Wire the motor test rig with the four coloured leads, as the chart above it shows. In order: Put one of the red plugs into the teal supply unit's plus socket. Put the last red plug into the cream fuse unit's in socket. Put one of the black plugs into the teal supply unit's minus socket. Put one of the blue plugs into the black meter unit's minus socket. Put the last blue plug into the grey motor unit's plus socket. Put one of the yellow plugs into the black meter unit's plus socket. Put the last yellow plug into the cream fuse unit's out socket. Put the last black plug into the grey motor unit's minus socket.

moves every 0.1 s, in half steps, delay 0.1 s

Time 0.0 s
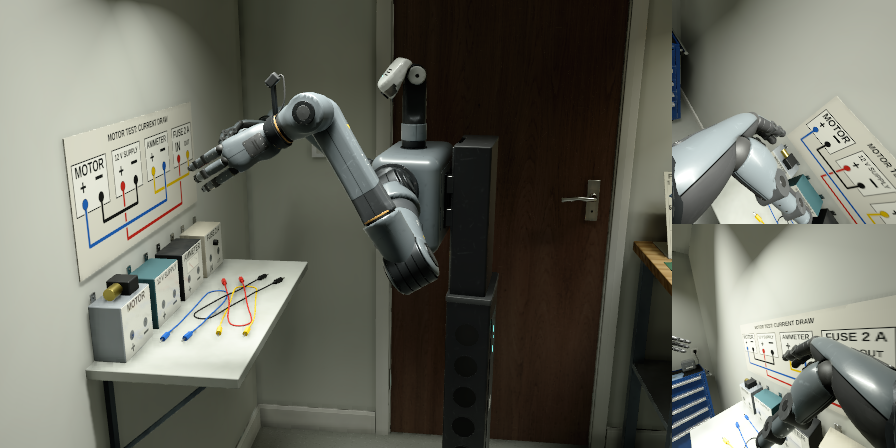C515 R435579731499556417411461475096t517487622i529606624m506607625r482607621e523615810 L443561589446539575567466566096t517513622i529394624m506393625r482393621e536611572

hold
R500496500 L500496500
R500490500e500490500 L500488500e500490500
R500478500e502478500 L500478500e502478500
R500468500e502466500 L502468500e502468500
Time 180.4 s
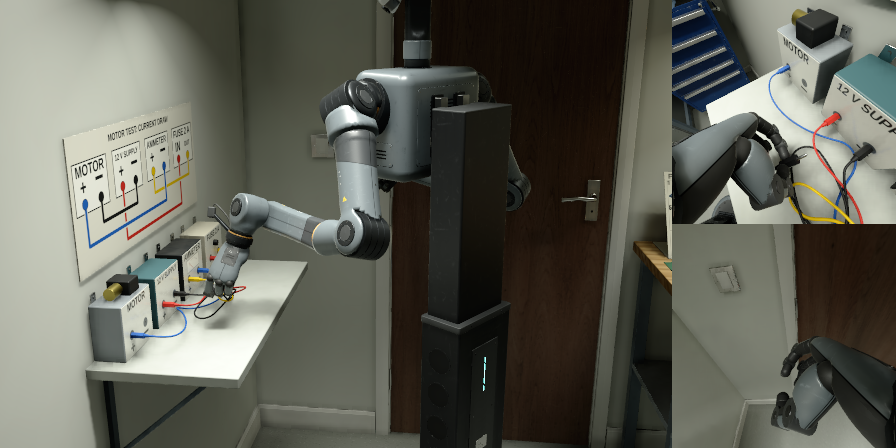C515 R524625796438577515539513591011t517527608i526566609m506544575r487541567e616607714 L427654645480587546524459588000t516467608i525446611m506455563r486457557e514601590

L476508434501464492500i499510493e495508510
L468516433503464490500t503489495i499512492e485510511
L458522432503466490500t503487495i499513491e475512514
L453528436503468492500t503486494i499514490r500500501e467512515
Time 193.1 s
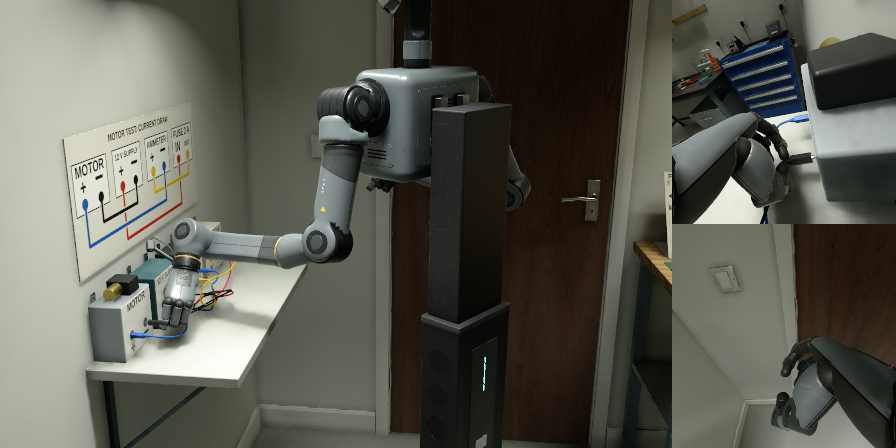C515 R524625796438577515539513591011t517527608i526566609m506544575r487541567e616607714 L402664618472596497477496597000t517464608i524447610m506456575r487460567e495612617

Lt503480489i499518487r500500497
Lt504479488i499519486m500500497
Lt504480488m500500497r500500497
L496500502m500500497r500500497
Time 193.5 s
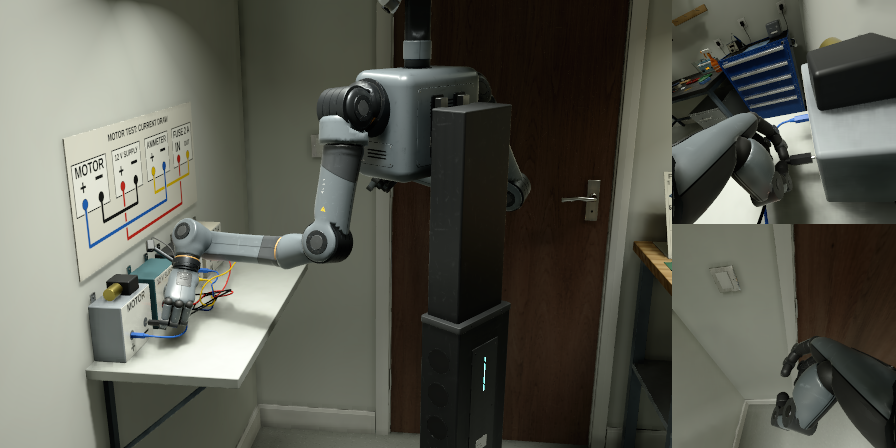C515 R524625796438577515539513591011t517527608i526566609m506544575r487541567e616607714 L402664618472596497477496597000t516462607i524449608m506456571r487460564e495612617

L490500503m500500497
L485500507m500500497r500500497
L479500508m500500497
L475502508
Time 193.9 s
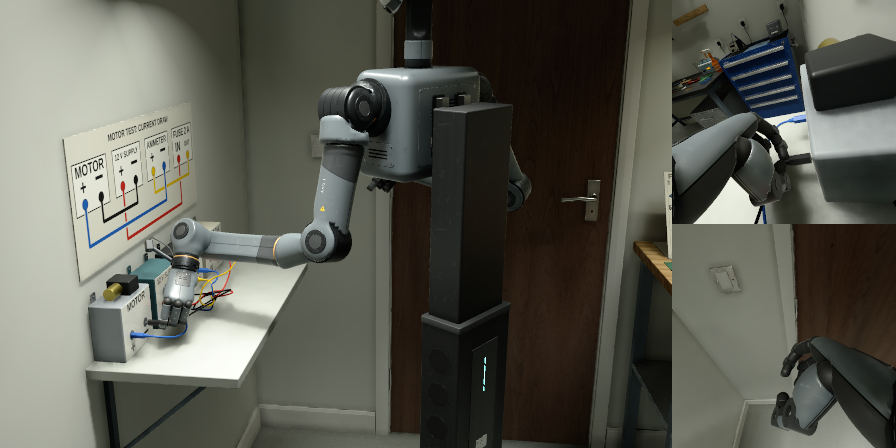C515 R525625796437576515539513591011t517527608i526566609m506544575r487541567e616607714 L402664618473596497477497597000t515460606i524449608m506456568r487460560e494612618

L471500509m500500497r500499498
R494502501 L469500513
L467502515
R492502503 L467502515t507483490m500499499r500499498
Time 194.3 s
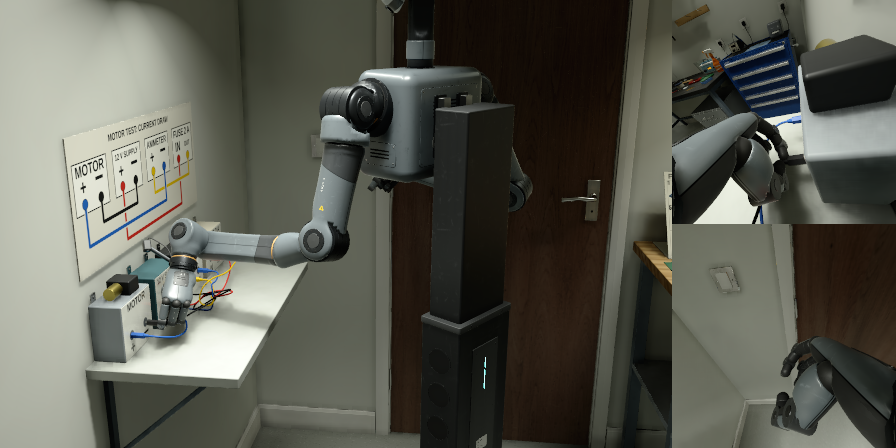C515 R525625796437576515538513591011t517527608i526566609m506544575r487541567e616607714 L401664618473596496476497597000t513459605i524448608m506456564r487459558e492612619

R492502503 L465500515
hold
hold
hold
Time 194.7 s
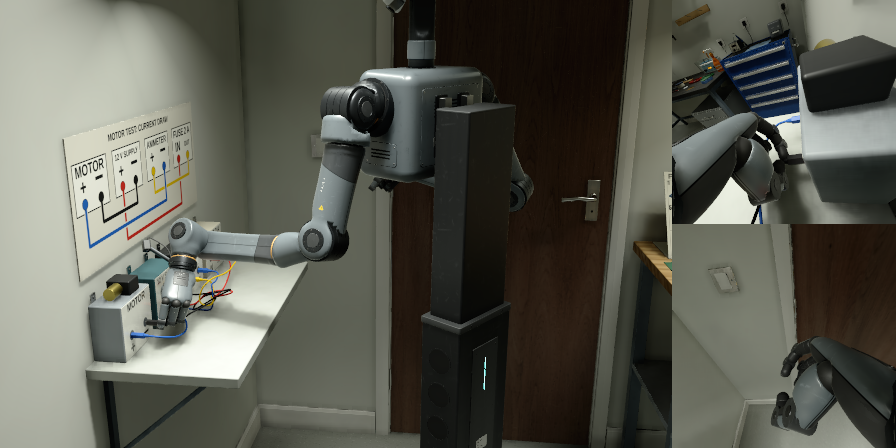C515 R526624796437576515538513591011t517527608i526566609m506544575r487541567e616607714 L401664618473596496475497597000t513459605i524447608m506455564r487458556e491612619

hold
L467502515
L464502517
L462502519
L462502519
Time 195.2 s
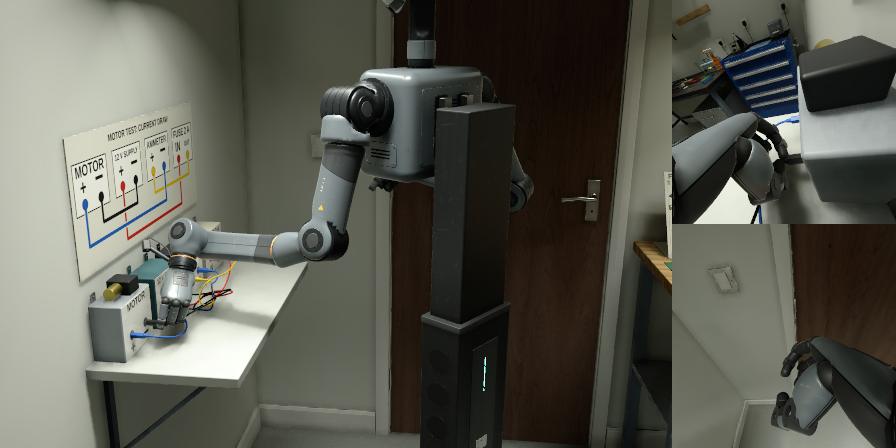C515 R526624796437576515539513591011t517527608i526566609m506544575r487541567e616607714 L400664619472596496475497597000t514458605i525447608m506455564r486458556e491612619

L466506517
hold
L464504517
L464502517
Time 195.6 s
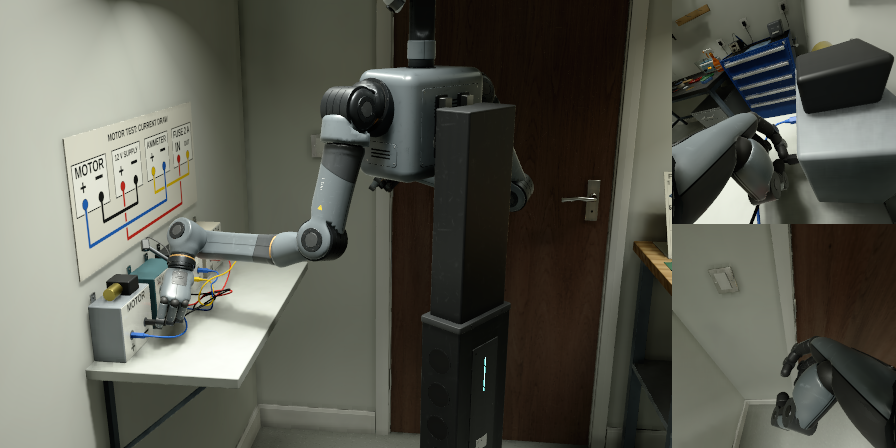C515 R526624796437576515539513591011t517527608i526566609m506544575r487541567e616607714 L400664619473596496475497597000t514458605i525447608m506455564r487458556e490612620

hold
L464504517
hold
hold
L473504514
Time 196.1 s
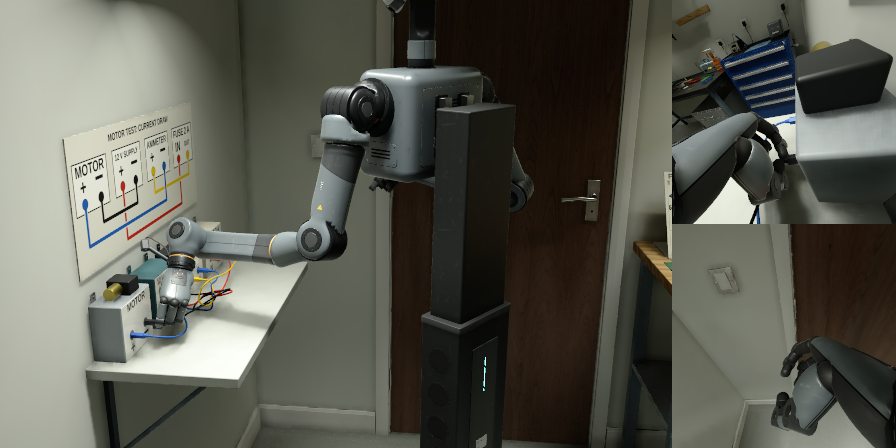C515 R526624796437576515538513591011t517527608i526566609m506544575r487541567e616607714 L400664619473596496475497597000t514458605i525447608m506455564r486458556e490612620

L483502509
L490502505
R490502503 L496502504
L500502500
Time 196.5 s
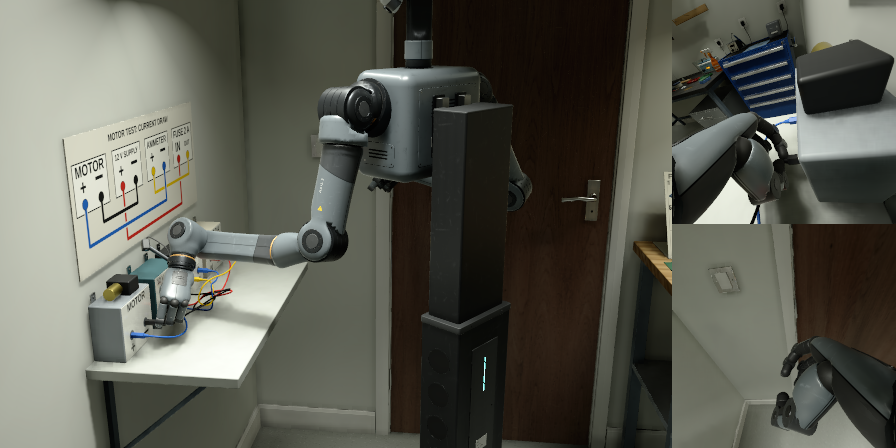C515 R525625796437576516539513591011t517527608i526566609m506544575r487541567e616607714 L400664619472596497476496597000t514458605i525447608m506455564r486458556e492612619

R496502502 L502502502
hold
R496500500 L500502502
hold
